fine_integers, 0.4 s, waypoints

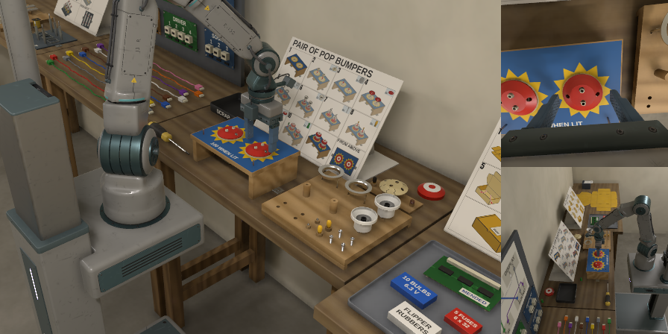R 412 -53 88, 1 1 -100, -1 -100 -1, 80. Base. Camera -474 -1009 821, 56 63 -53, 75 -66 1
41178,-5323,8823,-31355,175,-115,8049,0,0,0

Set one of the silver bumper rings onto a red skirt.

48234,-18172,9556,-31431,178,59,7649,-1,2,2
